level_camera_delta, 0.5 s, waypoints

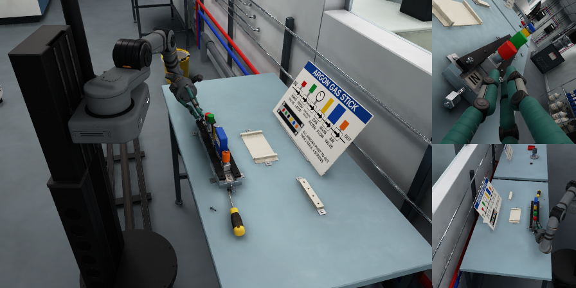R -72 773 1267, 40 17 -90, 8 -99 -15, 13. Base. Camera 846, 0 59 81, 100 0 0

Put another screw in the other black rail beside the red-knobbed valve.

R499503500500500500497 B500500500
